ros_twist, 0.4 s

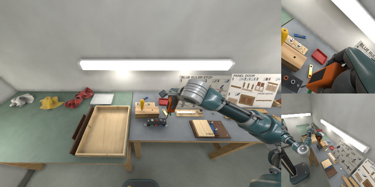R 478 -180 286, 1 -3 -100, 100 0 1, 36, tips 15 17 124, 21 68 126, 4 69 125, -13 63 122, -28 64 109. Base. Head 0 45. Camera 134 -5 712, 70 0 -71, 0 -100 0

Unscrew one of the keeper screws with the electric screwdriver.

twist: {linear: {x: 0.034, y: 0.001, z: -0.078}, angular: {x: 0.00, y: 0.00, z: 0.00}}
gripper: {position: 0.021}
thumb: {thumb_x: 0.000, thumb_y: 0.000, thumb_z: 0.000}
index: {index_x: 0.000, index_y: 0.000, index_z: 0.000}
middle: {middle_x: 0.000, middle_y: 0.000, middle_z: 0.000}
ring: {ring_x: 0.000, ring_y: 0.000, ring_z: 0.000}
little: {little_x: 0.000, little_y: 0.000, little_z: 0.000}
cmd_vel: {linear: {x: 0.000, y: 0.000}, angular: {z: 0.000}}
head: {pan: 0.00, tilt: 0.00}
